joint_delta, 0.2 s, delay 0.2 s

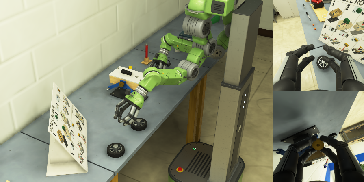R joints -24 -25 41 90 76 -101 -99, 363 120 116, -1 76 -65, -93 24 29, 7, tips 19 -12 146, 18 11 146, -18 10 146, -18 -12 146. L joints 78 -32 75 69 28 -74 102, 220 721 218, 27 72 -64, 94 -34 0, 22, tips 18 19 147, 18 -19 146, -18 -19 147, -18 20 146. Torso joints 750. Base. Camera -595 1952 1293, 43 -73 -53, -86 -51 0

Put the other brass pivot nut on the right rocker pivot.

R647640378336783527207493t499503499i500494498m500496498r500507497 L500500500500499500501500r500500500
